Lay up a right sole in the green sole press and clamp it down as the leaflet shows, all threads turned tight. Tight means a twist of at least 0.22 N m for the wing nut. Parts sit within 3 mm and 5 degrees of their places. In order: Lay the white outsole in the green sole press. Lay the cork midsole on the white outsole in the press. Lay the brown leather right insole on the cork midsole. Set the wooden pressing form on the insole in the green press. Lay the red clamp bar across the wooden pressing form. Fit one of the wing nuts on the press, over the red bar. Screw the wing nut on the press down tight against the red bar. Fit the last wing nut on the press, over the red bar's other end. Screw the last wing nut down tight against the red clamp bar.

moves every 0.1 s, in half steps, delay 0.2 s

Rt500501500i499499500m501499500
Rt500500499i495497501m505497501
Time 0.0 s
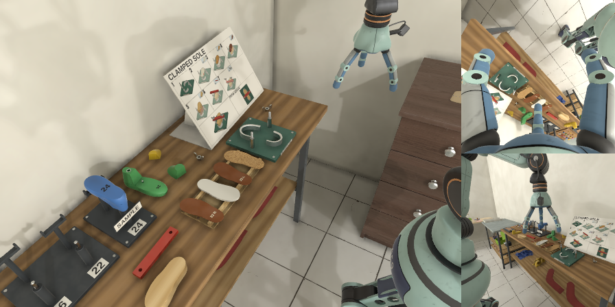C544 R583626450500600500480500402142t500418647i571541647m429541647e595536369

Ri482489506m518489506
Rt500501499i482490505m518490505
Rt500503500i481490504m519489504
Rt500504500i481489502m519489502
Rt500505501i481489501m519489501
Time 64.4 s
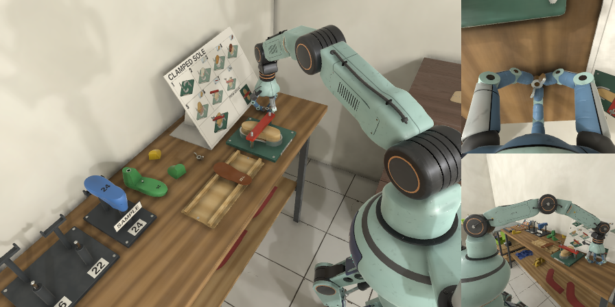C544 R523702522500600500463500593014t500483633i512507633m488507633e552604449

Ri492496495
hold
hold
R500480500
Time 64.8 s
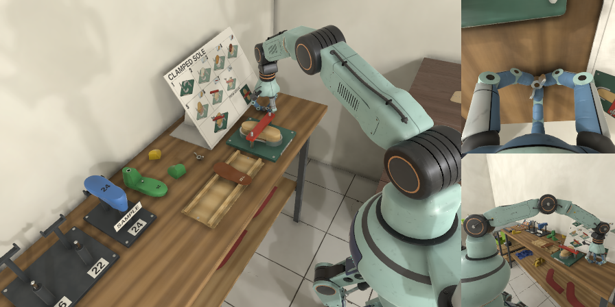C544 R523702522500600500463500593013t500484632i511507632m488507632e552604449

R500456500
R500430500
R501412498501502498500
R500400485501506498500
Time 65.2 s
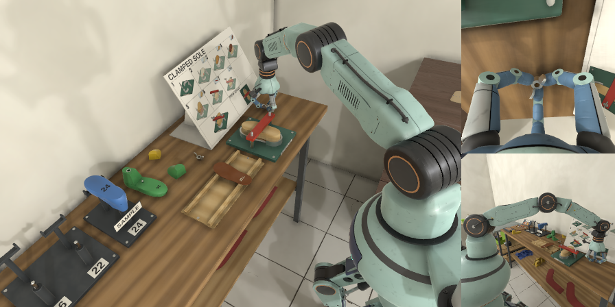C544 R523698522500600500463500593013t500484631i511507632m488507632e552601448

R499404467500514500500
R499432435500530500500
R499466411498542499500
R501488405498542499500
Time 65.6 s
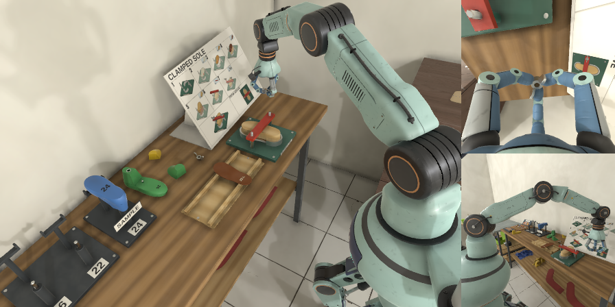C544 R523678519500600501468499595013t500484631i511507632m488507632e553586442

R500498413498540499500
R500504430498532499500
R498508446500524500500
R498512468500516500500
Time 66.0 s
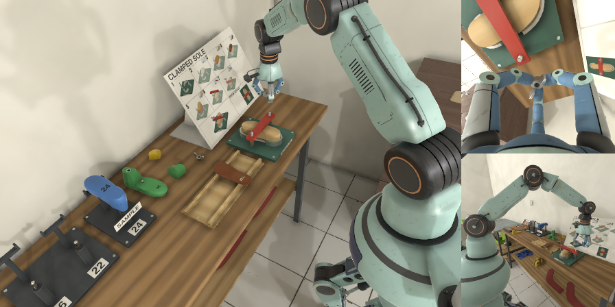C544 R523673498500600500501500600013t500484631i511507632m488507632e552566428

R499514487
R501512498
hold
hold
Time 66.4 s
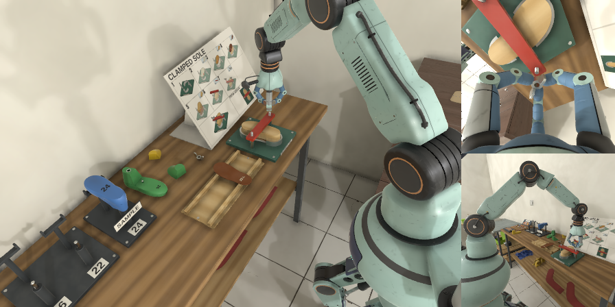C544 R523676492500600500510500599013t500484631i511507632m488507632e552565426

hold
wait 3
R502508501
R502516501
R502520501
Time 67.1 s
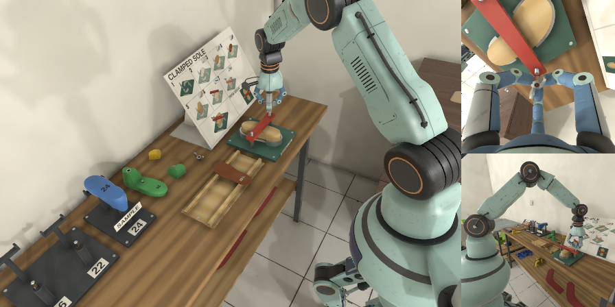C544 R523676492500600500510500599013t500484631i511507632m488507632e551565426

R500518500
R500514500
R500512500500504500500
R501510498499522502500
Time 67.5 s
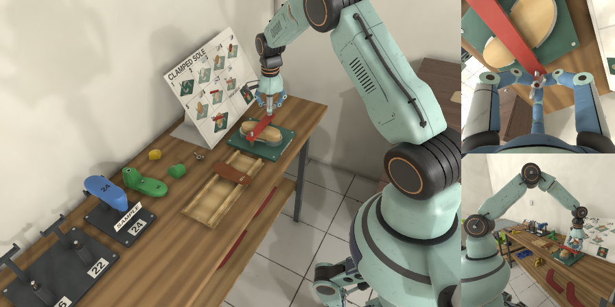C544 R523680492500600500510500599013t500484631i511507632m488507632e551567428

R501508498499542502500
R500506500500552500500
R500506500500554500500
R500506500500554500500
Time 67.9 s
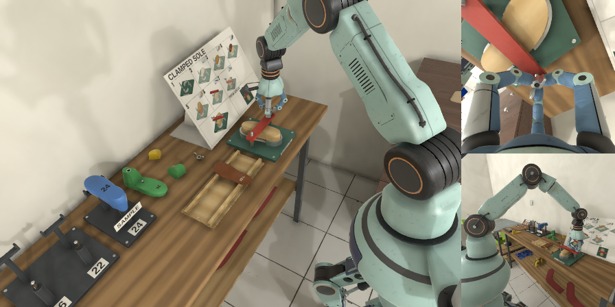C544 R523682492500600500526500597013t500484631i511507632m488507632e551567428

R502504501500550500500
R502504501500530500500
R500504500500510500500
hold
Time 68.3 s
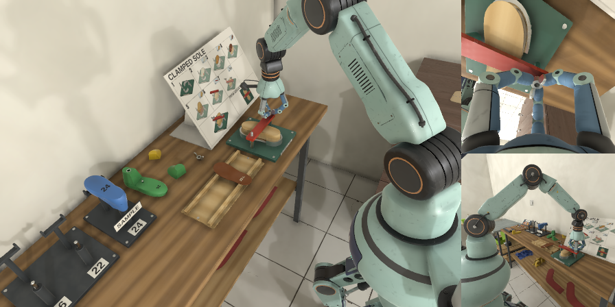C544 R524683492500600500561500579013t500484631i511507632m488507632e551568429

R500502500500506500500
R501502498500544500500
R501502498500578500500
R501502498500560500500
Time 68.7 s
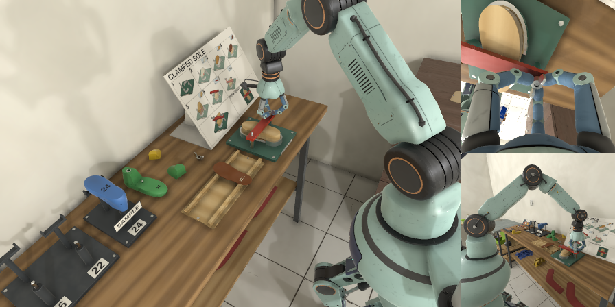C544 R524684492500600500566500575013t500484631i511507632m488507632e551568429

Rt500505498m507493495
hold
hold
R500490500t500503499i496498498m503497498
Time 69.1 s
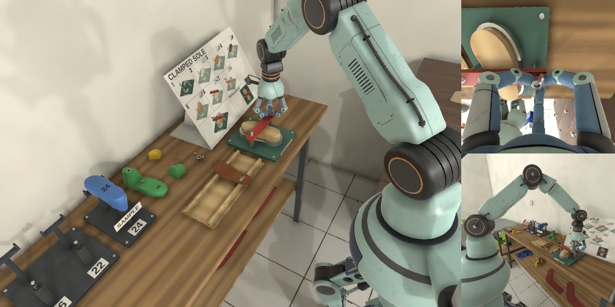C544 R524684492500600500589500545012t500484631i512506632m489508632e551568429

R500480500t500500499i499500500m501500500
R498472506500488500500t500498499i502501499m498501499
R496470514500474500500t500496499i504502499m497502499
R492484531500450500500t500489500i511506500m489506499
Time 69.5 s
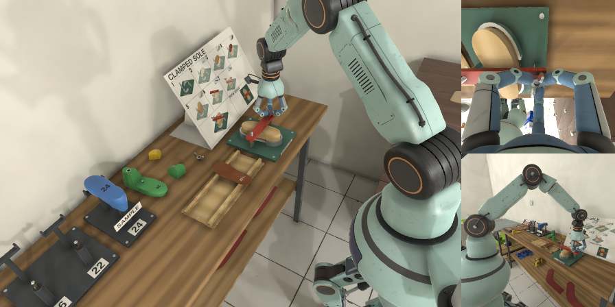C544 R524683492500600500589500545014t500483632i512506633m488508633e551568428

R488496544500428500500t500485504i520512508m480511508
R485502548500416500500t500479512i523514513m476513513
R483502541500414500500t500469514i526516512m473514512
R479500532500416500500t500476510i521512508m479511508
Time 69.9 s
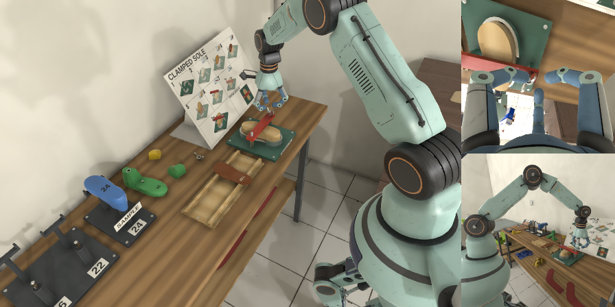C544 R522679498500600500568500574034t500473632i521512634m479513633e551570430

R481500526500422500500i513508503m487507503
R500500531500450500500
R525500538
R540500527t500499500
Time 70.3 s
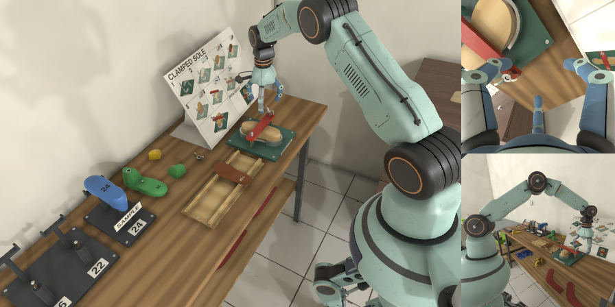C544 R518679505500600499513501599096t500444647i548528647m452528646e549577435

R545502508502500501500
R541500486t500501500
R532500467
R511500457
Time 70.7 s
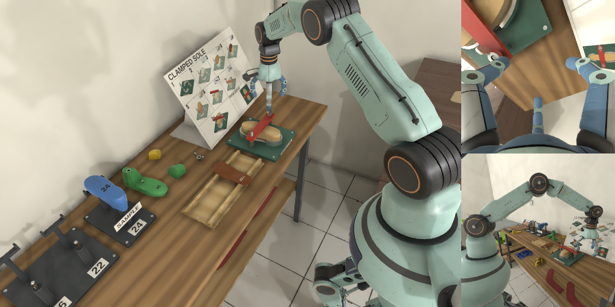C544 R525679510500600500505500600099t500442647i550529647m450529646e553578438

R489500458
R467500470t500496500
R455500490
R457502513t500496500
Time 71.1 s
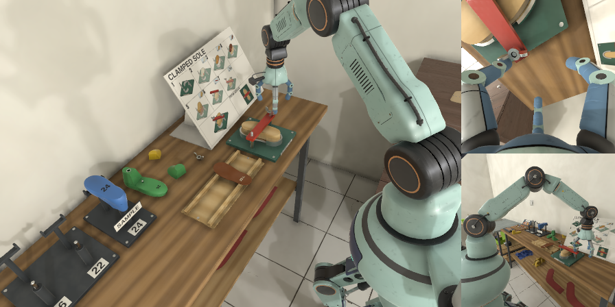C544 R527679502500600500505500600098t500445647i550529647m450529646e553571433

R468502533
R491500541
R513500543t500502500
R532500529t500504500
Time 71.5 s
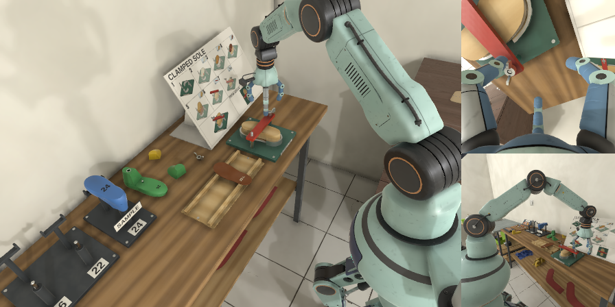C544 R519679506500600500504500600102t500438647i550529647m450529646e550578436

R543500511t500506500
R547502486t500506500
R536500466
R511500457
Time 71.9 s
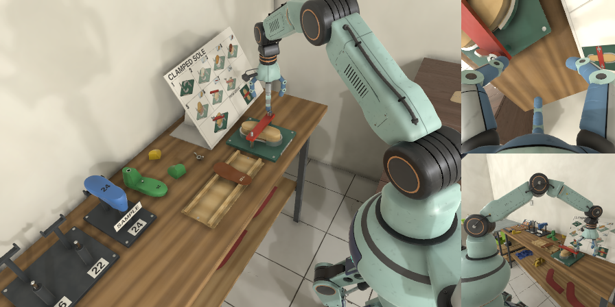C544 R524679511500600500505500600100t500441646i550529647m450529646e553578438

R487500457t500497500
R467502470
R455500490t500495500
R457502513t500495500
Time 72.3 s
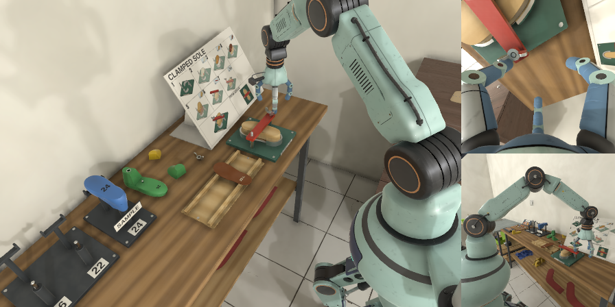C544 R528679503500600500505500600097t500446646i550529647m450529646e554572434

R468502533t500497500
R491502541
R513500543
R532500529t500504500
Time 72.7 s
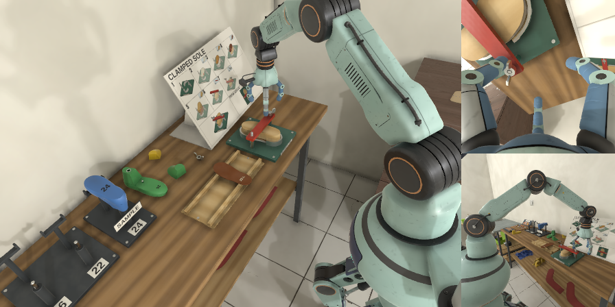C544 R519679506500600500504500600102t500438646i550529647m450529646e550578436

R543500509t500506500
R547502486t500506500
R534500466
R509500457
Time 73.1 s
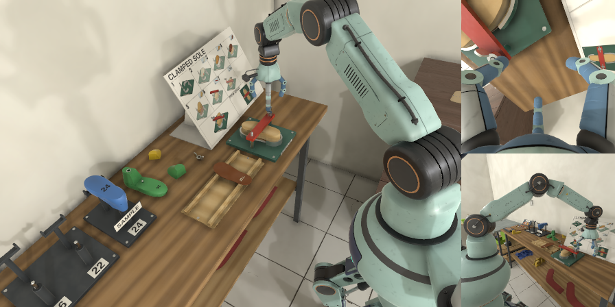C544 R524679511500600500505500600100t500441646i550529647m450529646e553578438

R487500457t500497501
R467500470
R455500490t500495500
R457502513t500495500
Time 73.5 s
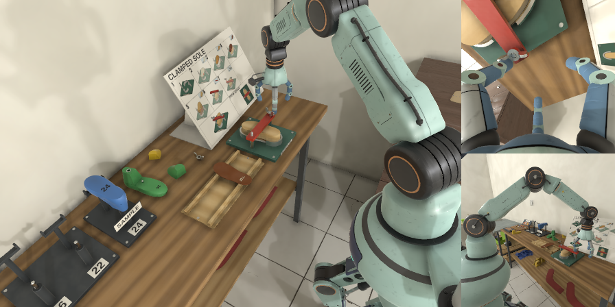C544 R528679503500600500505500600097t500446646i550529647m450529646e553572434

R468502533
R493502544
R515500543t500502500
R534500528t500504500
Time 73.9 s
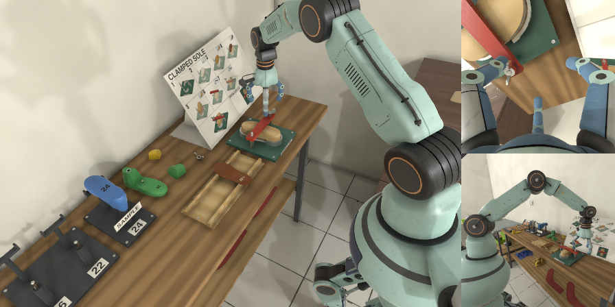C544 R520680504500600500504500600102t500438647i550529647m450529646e550576435

R544500507t500506500
R545502485t500506500
R532500465t500502500
R507500456
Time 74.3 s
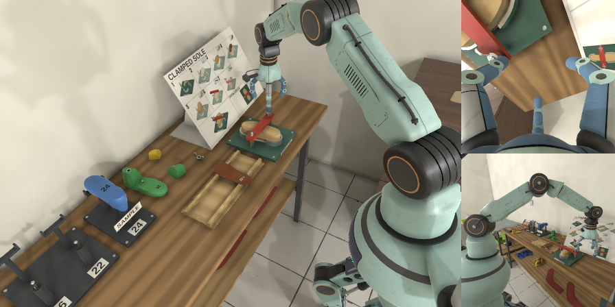C544 R525680511500600500505500600100t500441647i550529647m450529646e553578438

R484500459t500497500
R466502472t500496500
R457500491t500495500
R459502514
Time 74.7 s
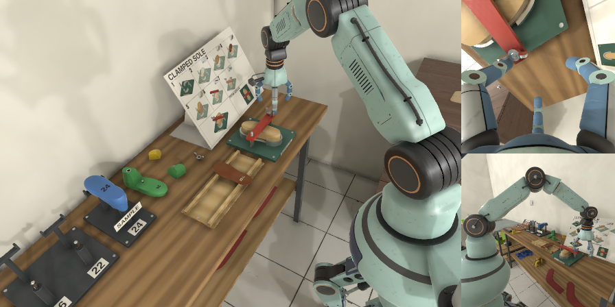C544 R527680503500600500505500600097t500446647i550529647m450529646e553572434

R467502532t500497499
R484502535
R498500531t500502500
R506500522t500504500
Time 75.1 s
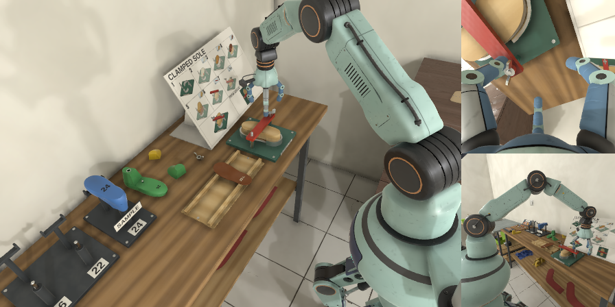C544 R520680504500600500504500600102t500439646i550529647m450529646e550576435

R510500515t500506501
R515500512500500500500t500507501
R520500510t500508501
R521500508t500509501
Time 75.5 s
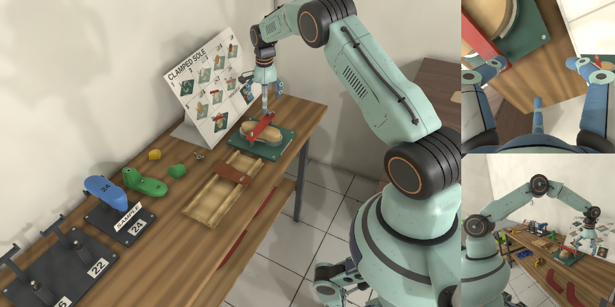C544 R520680509500600500505500600103t500436646i550529647m450529646e550580438

R521500506t500510501
R520500503t500510500
R518500501t500510500
R518500503t500510500
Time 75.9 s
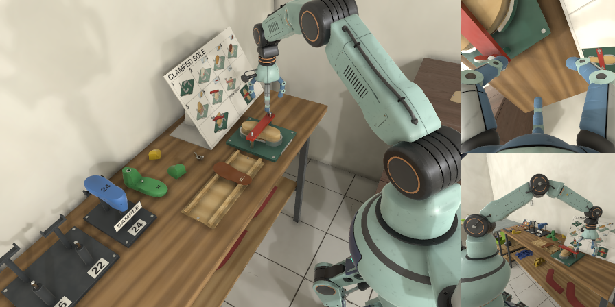C544 R522680510500600500506500600102t500439647i550529647m450529646e552580438

R518500503t500510500
hold
Rt500511500
hold
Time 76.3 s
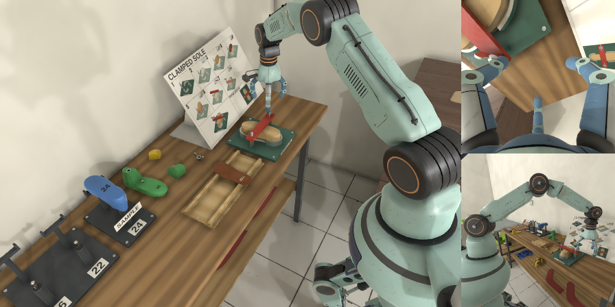C544 R523680510500600500508500600101t500440646i550529647m450529646e552579438

hold
Rt500511500
Rt500512500
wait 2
R500490506t500516500i490494500m511494500
R484478504t500514500
R466468481500500500500i490494500m510494499
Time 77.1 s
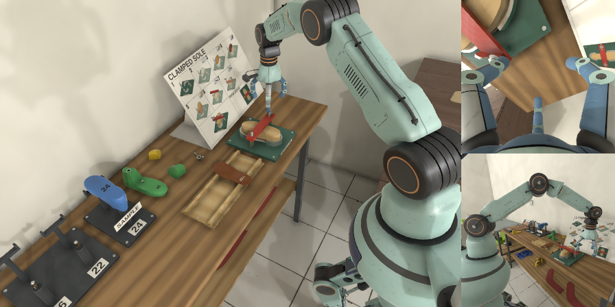C544 R523680510500600500508500600099t500443647i550529647m450529646e552579438

R449462451500510500500t500507495i490494494m510494493
R433470426500516500500t500510490i490494490m510494489
R422484411498522499500t500511488i489493487m511493488
R419492406498524499500t500512491i490494491m510494492
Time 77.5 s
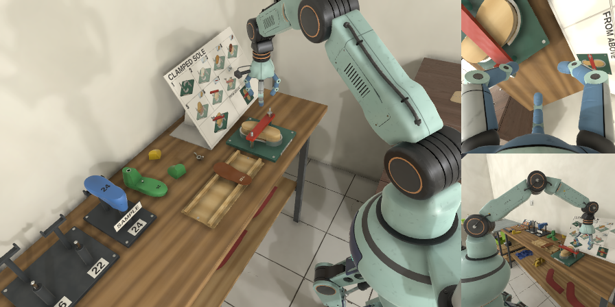C544 R515673504500600500512500599066t500458644i536521644m465520643e550575434

R418494406500524500500i496498495m503498496
R419494406500524500500i497499498m502499499
R419492406498526501500t500501501i498499499m501499499
R419492408498526501500t500496505i495497498m505497498
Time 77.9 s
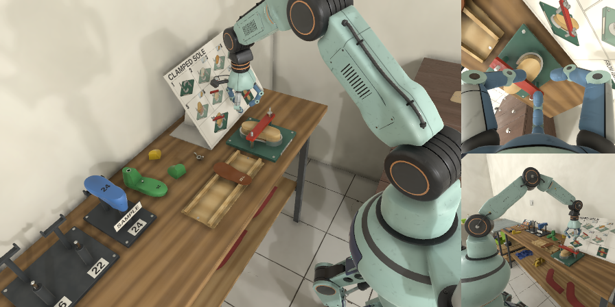C544 R498671484500600500530499596042t500472633i526515633m475514633e542568422

R417494408500524500500t500493504i498499500m502499500
R415492409500524500500t500502497i501500500m500501500
R412496419499524502500i501500501m499501501
R409510453498518501500
